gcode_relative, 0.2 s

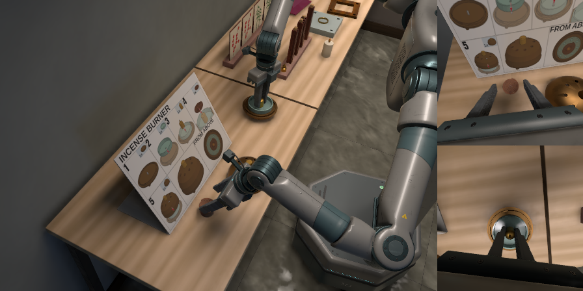R 544 38 848, 0 0 -100, -46 -89 0, 25. L 574 540 876, 56 -10 -83, -18 -98 0, 75. Camera 370 1192 1867, 19 -65 -74, -95 -30 3

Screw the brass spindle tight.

T1 G91 G1 X0.1 Y-0.4 Z-0.3 A0.1 B-0.1 C-24.2 S13.0
